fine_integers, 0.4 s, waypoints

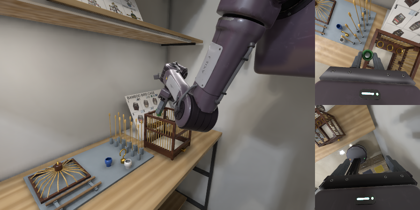R 439 -314 528, 0 0 -100, 0 -100 0, 110. L 523 149 250, 30 25 -92, 59 -81 -3, 32. Base. Camera -111 544 487, 83 -50 -27, -51 -86 4
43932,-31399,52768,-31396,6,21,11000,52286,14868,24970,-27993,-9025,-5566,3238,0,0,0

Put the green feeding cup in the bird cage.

43903,-31396,52779,-31396,7,22,11000,61945,2575,24156,-30225,-3608,-5485,2749,-2,9,0
